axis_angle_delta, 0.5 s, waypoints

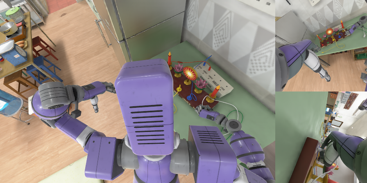R 415 -287 51, 92 9 -38, -10 100 0, 1, tips 16 35 105, 18 57 108, 7 44 63, -10 42 56. L 267 218 429, 0 0 -100, -82 57 -1, 96, tips 15 12 123, 21 -106 124, 4 -106 125, -13 -107 122. Base. Camera 28 -32 924, 49 19 -85, 8 -98 -17

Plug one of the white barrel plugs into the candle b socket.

right position: 0.0 -0.1 -0.9; rotation: 0.99 0.10 0.03 0.7; gripper: 0.0; thumb: 0.4 1.4 -0.7; index: 0.4 -1.6 -1.0; middle: 0.0 0.0 0.0; ring: 0.0 0.0 0.0
left position: 0.1 -0.1 0.0
